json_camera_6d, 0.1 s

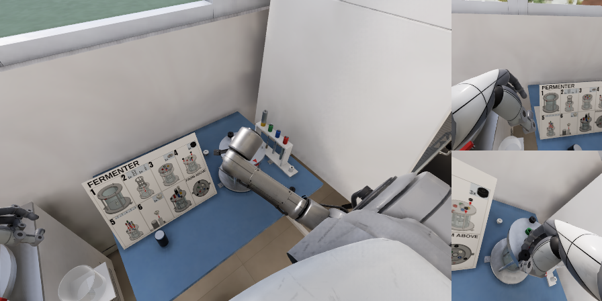R 42 36 840, 1 67 74, -2 -74 67, 23, tips 15 31 134, 25 71 135, 6 70 134, -11 45 60. L -439 174 507, 39 24 89, 72 52 -46, 18, tips 16 -27 122, 18 -75 123, 7 -47 80, -11 -43 71. Base. Head -34 48. Camera 1617, 0 -67 -74
{"right": {"position": [0.042, 0.036, 0.840], "rotation": [-1.000, 0.024, -0.010, -0.024, -0.742, 0.670], "gripper": 0.023, "thumb": [0.015, 0.031, 0.134], "index": [0.025, 0.071, 0.135], "middle": [0.006, 0.070, 0.134], "ring": [-0.011, 0.045, 0.060]}, "left": {"position": [-0.439, 0.174, 0.507], "rotation": [0.576, -0.817, -0.032, 0.716, 0.523, -0.462], "gripper": 0.018, "thumb": [0.016, -0.027, 0.122], "index": [0.018, -0.075, 0.123], "middle": [0.007, -0.047, 0.080], "ring": [-0.011, -0.043, 0.071]}, "base": [0.000, 0.000, 0.000], "head": [-0.592, 0.838]}

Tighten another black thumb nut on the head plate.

{"right": {"position": [0.042, 0.034, 0.840], "rotation": [-0.865, 0.374, -0.333, -0.501, -0.644, 0.578], "gripper": 0.030, "thumb": [0.014, 0.028, 0.134], "index": [0.025, 0.075, 0.135], "middle": [0.006, 0.074, 0.134], "ring": [-0.011, 0.046, 0.061]}, "left": {"position": [-0.438, 0.174, 0.507], "rotation": [0.576, -0.817, -0.032, 0.716, 0.523, -0.462], "gripper": 0.017, "thumb": [0.016, -0.027, 0.122], "index": [0.018, -0.075, 0.123], "middle": [0.007, -0.047, 0.080], "ring": [-0.011, -0.044, 0.071]}, "base": [0.000, 0.000, 0.000], "head": [-0.591, 0.838]}
